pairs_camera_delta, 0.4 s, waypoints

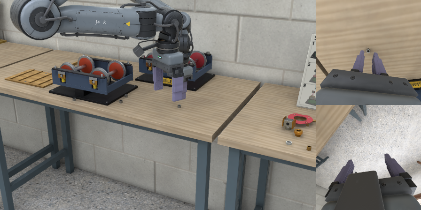R 28 -41 1196, 1 92 39, 51 33 -79, 94. L 85 -39 1592, 0 92 38, -65 -29 70, 26. Base. Camera 638, 0 -92 -39

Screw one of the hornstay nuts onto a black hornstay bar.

R: position x=+0 y=+0 z=+0 | L: position x=+1 y=+32 z=+14 rotation rx=+0.2 ry=+0.0 rz=+0.0
